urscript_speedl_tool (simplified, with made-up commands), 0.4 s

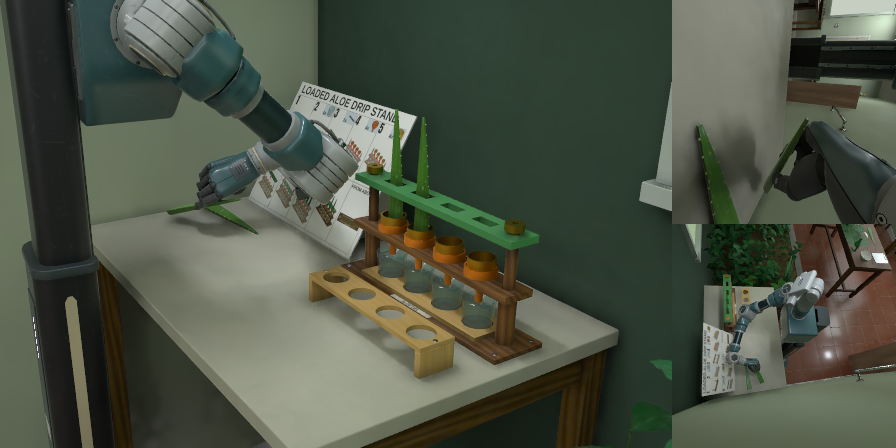R -267 537 1551, -66 62 42, -55 -2 -83, 9, tips 15 31 124, 16 65 125, 7 44 67, -10 42 59, -22 40 54. Base. Camera 595, 0 35 94, 100 -1 0

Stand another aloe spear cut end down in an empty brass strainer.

speedl(in_tool([-0.122, 0.004, -0.116, 0.03, 0.02, 0.06]), a=5)
rq_move(255)
set_thumb([-0.003, -0.003, 0.000])
set_index([-0.001, 0.003, 0.000])
set_middle([0.000, -0.001, 0.003])
set_ring([0.000, 0.001, 0.003])
set_little([0.002, 0.000, 0.003])
set_base([0.000, 0.000, 0.000])
